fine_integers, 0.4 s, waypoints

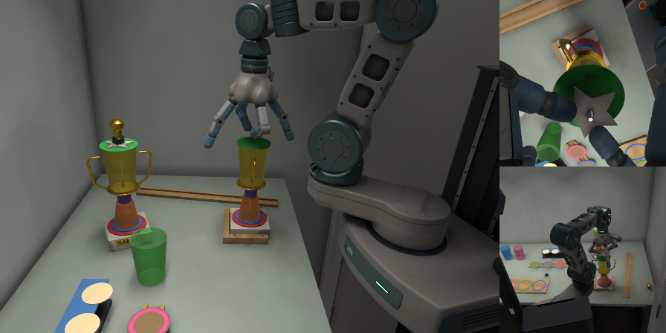R 320 -268 254, 0 0 -100, -6 100 0, 24, tips 0 -21 127, 103 0 153, 0 22 127, -102 0 154. Base. Camera 578 499 553, -29 -86 -41, -95 30 5
32047,-26782,25449,941,-31382,-74,2409,0,-2091,12686,10287,0,15293,0,2218,12722,-10179,0,15369,0,0,0

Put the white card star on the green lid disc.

32045,-26787,24990,937,-31392,-55,917,0,-1925,12555,10277,0,15301,0,1921,12462,-10187,0,15363,0,0,0
